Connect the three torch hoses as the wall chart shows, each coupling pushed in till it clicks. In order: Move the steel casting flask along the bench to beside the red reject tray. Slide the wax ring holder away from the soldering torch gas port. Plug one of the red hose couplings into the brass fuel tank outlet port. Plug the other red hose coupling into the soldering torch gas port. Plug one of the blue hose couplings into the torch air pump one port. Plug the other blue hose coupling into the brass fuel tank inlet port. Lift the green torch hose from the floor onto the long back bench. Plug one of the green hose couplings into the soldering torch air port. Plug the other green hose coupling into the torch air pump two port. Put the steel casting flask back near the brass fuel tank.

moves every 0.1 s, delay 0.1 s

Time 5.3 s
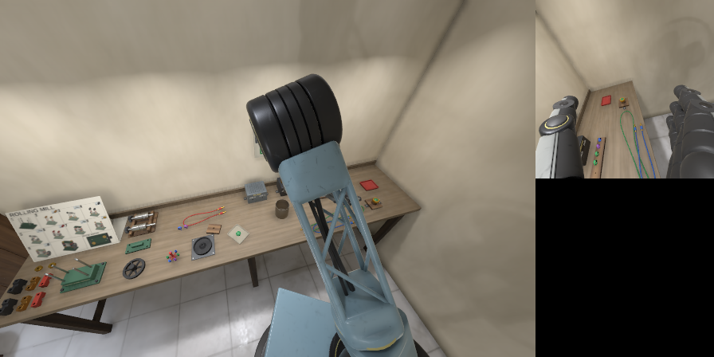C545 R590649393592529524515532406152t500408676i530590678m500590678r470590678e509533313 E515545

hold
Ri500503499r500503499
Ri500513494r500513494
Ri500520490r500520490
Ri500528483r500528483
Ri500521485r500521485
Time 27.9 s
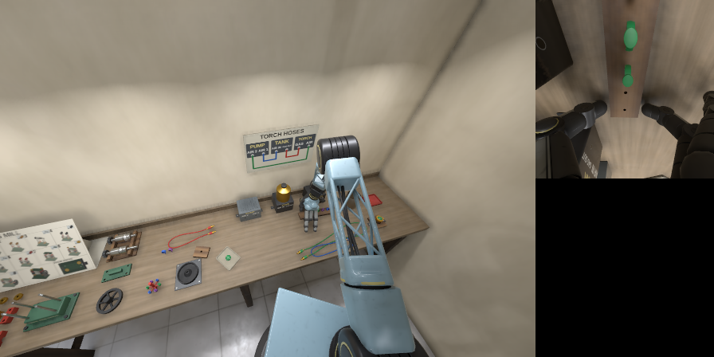C545 R560751418478597494519498402053t500460664i530624657m500537665r470622660e554586364 E515545

Rt500502497m500496497
Rt500501498m500496498
Rt500502498
Rt500503499
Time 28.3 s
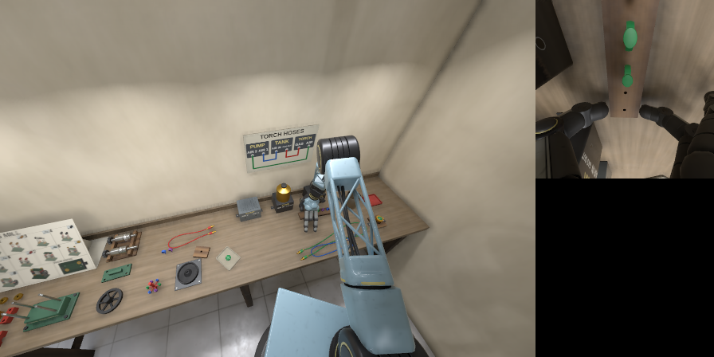C545 R560751418478597494518498402046t500463658i530624657m500532660r470621660e555586364 E515545

Rt500502501r500505496
Rt500500503m500502502
Rt500497506m500505505r500503497
Rt500494507m500507507
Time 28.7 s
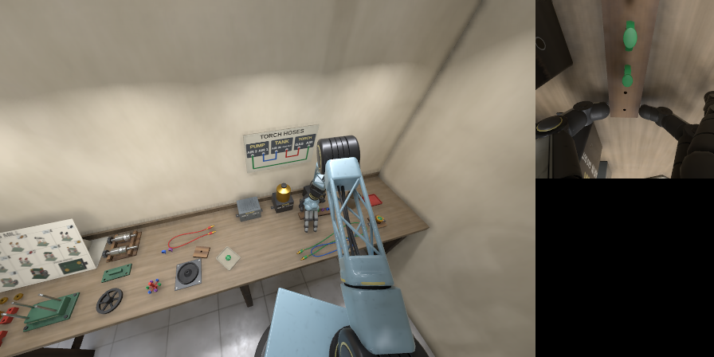C545 R560751418478597494518498402045t500464659i530624657m500533661r470624657e555586364 E515545

Rt500495505
hold
hold
hold
hold
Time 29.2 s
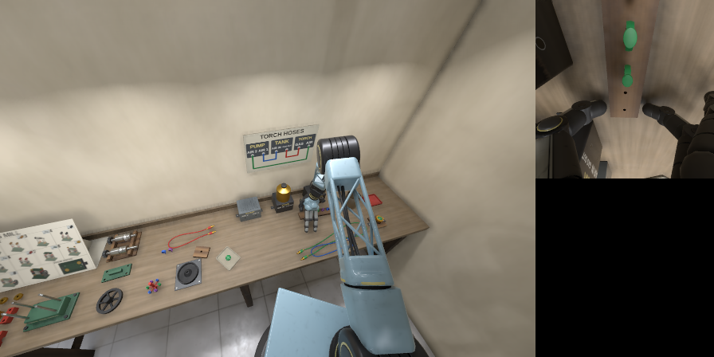C545 R560751418478597494518498402057t500459666i530624657m500539668r470625657e555586364 E515545

R499501500500500498500
R499502500499500496500
R498503499499499495500
R499502499499499495500
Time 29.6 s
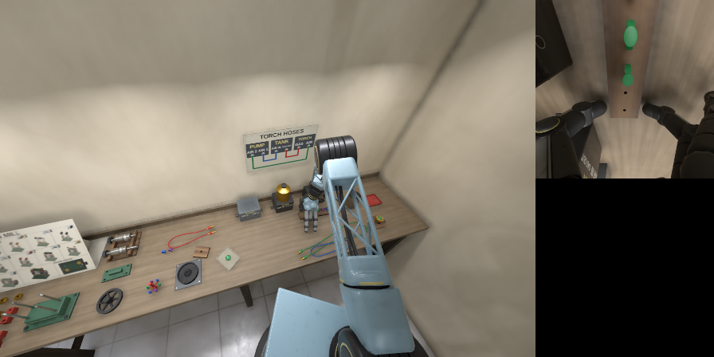C545 R560752418481598493518497402057t500459665i530624657m500539668r470625657e551587364 E515545

hold
R500502499t500499501
hold
hold
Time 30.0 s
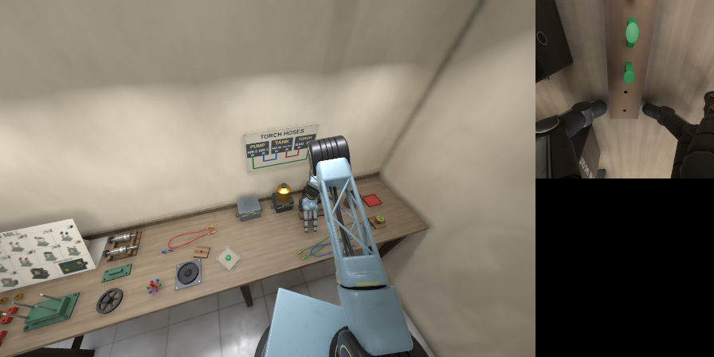C545 R560752418485599493519496402057t500459665i530624657m500539668r470625657e547587364 E515545

R500504499500501500500t500503495m500497495
R500506498501501500500t500507493m500493493
Rt500510494m500491494
Rt500500502i500499501m500499501r500499501
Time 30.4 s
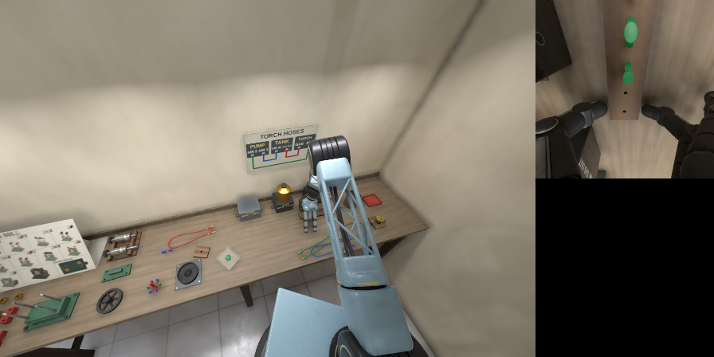C545 R560753418485599494518497402050t500462661i530624657m500535663r470625657e548587364 E515545

Rt500499503i500496504m500498502r500493506
Ri500493506m500497501
Rt500501500i500492506m500496498r500492506
R503501499t500502499i500492506r500492506
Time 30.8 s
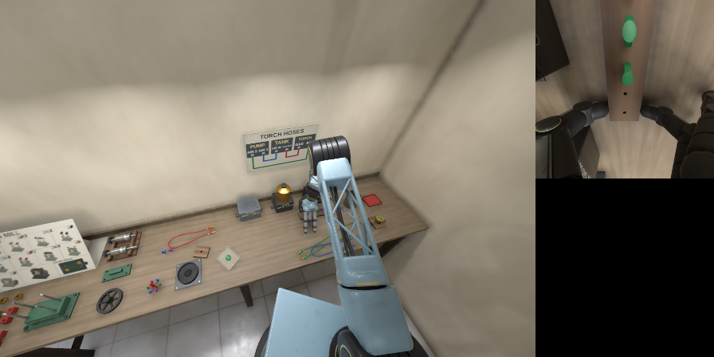C545 R560753418485599494518497402047t500463661i530621660m500534664r470620661e548587364 E515545

R506500497i500492506m500497497r500492506
R509500496i500492505r500492505
R511500495t500502498i500492505r500492505
R513500494i500492505r500492505
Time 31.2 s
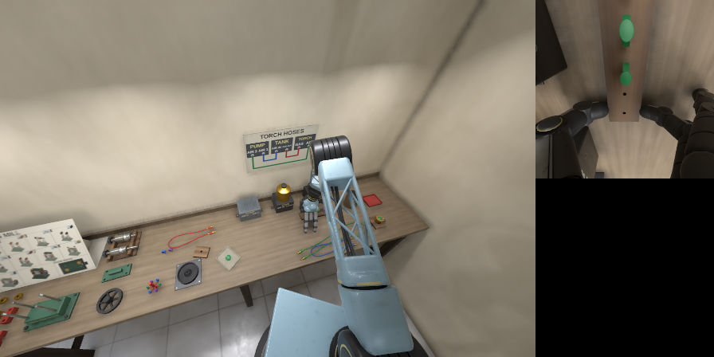C545 R562753417485599494518497402046t500463661i530612666m500533662r470610668e549587364 E515545

R514500494i500493504r500492504
R513500494i500493504m500497498
R511501495
R509501497
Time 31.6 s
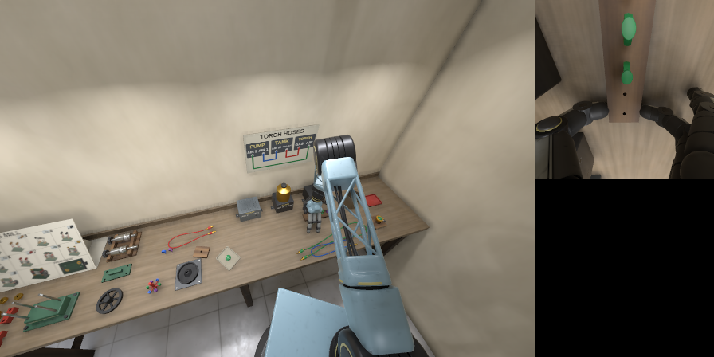C545 R567753414486599493518496402046t500463660i530606670m500533661r470600673e552586364 E515545

R507501498t500502499i500495503
R504501498
Rt500504497i500495503m500495498
hold
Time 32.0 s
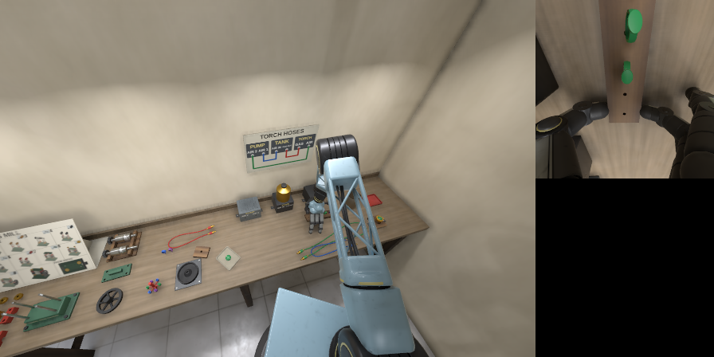C545 R570752413486599493518496402046t500464659i530605671m500533661r470600673e554586364 E515545

hold
R500500500500500500500
hold
hold
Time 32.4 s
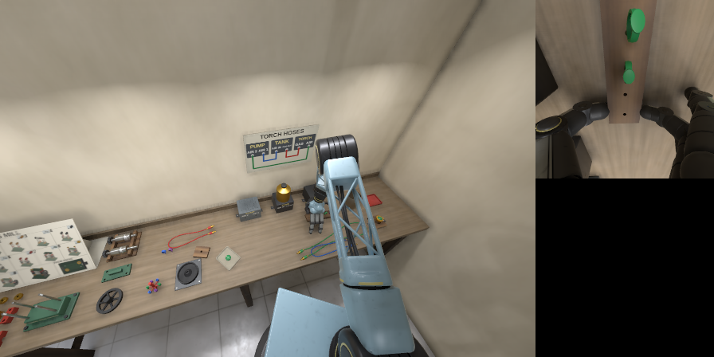C545 R570752413486599492518495402046t500464658i530603672m500533661r470600673e553586364 E515545

hold
hold
Rt500502500m500496499
Rt500501500i500499500m500499500
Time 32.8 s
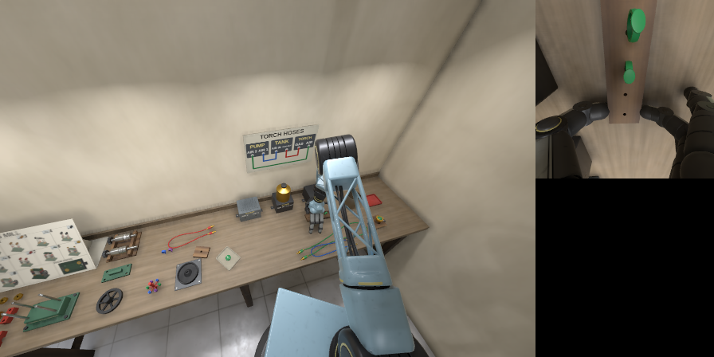C545 R570752413486599492518495402046t500464658i530603672m500533661r470600673e553586364 E515545

Rt500500501i500499500m500501500
Rt500499501i500500501
Rt500499502i500500501m500501500
Rt500499502
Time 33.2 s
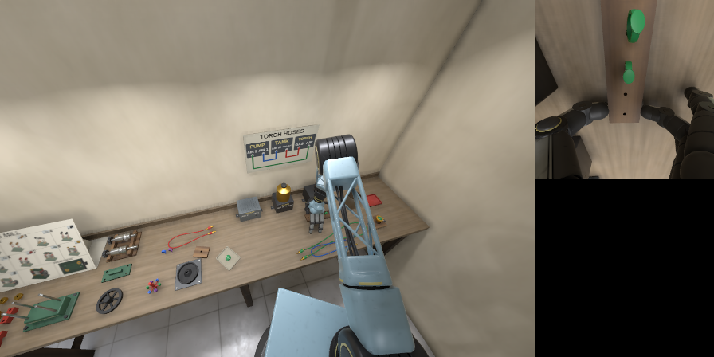C545 R570752413486599492518495402048t500463659i530604671m500535661r470600673e553586364 E515545

R501501499502499501500t500497506i500500499m500503504
Rt500497506i500504497m500506508r500509495
Rt500498503i500510494r500514492
R499501500t500499501i500515490r500515491
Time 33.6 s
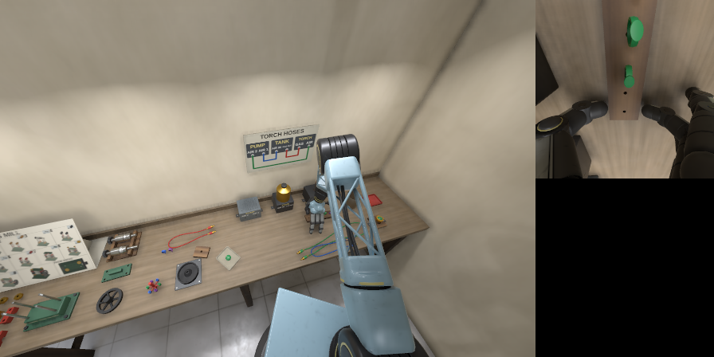C545 R570752413486599493519496402054t500460664i530606670m500538665r470601673e554585363 E515545

R499501500t500498500i500515489m500500501r500513491
R499499500t500496501m500499500r500511492
R499491500t500495500r500508494
R498481498t500497499i500502498r500505496
